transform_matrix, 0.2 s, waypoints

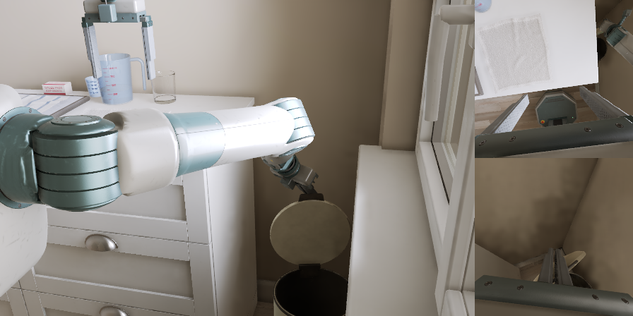R 875 -457 597, 58 -30 -76, -48 -88 -2, 5. L 570 -46 1038, 0 0 -100, 0 -100 0, 128. Camera -414 -595 1292, 88 25 -40, 26 -97 -4
right matrix: 0.657 -0.479 0.582 0.875 -0.374 -0.877 -0.300 -0.457 0.655 -0.021 -0.756 0.597; gripper: 0.005
left matrix: 1.000 0.001 -0.002 0.570 0.001 -1.000 0.001 -0.046 -0.002 -0.001 -1.000 1.038; gripper: 0.128

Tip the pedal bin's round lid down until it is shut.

right matrix: 0.660 -0.497 0.564 0.778 -0.395 -0.867 -0.302 -0.482 0.639 -0.024 -0.769 0.587; gripper: 0.008
left matrix: 1.000 0.001 -0.001 0.571 0.001 -1.000 0.000 -0.045 -0.001 0.000 -1.000 1.038
